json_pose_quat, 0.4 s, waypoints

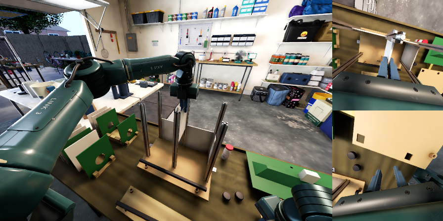R 284 -206 109, 1 0 -100, -89 -46 -1, 34. L 562 98 315, 11 -6 -99, -10 -99 5, 5. Base. Head 19 31. Camera 114 30 571, 81 28 -51, 33 -94 0
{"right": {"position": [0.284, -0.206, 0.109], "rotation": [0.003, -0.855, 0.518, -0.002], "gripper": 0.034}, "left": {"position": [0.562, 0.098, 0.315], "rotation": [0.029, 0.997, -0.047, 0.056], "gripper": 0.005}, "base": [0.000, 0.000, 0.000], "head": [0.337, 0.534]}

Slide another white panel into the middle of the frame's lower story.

{"left": {"position": [0.562, 0.097, 0.230], "rotation": [0.050, 0.998, -0.047, -0.001], "gripper": 0.020}}
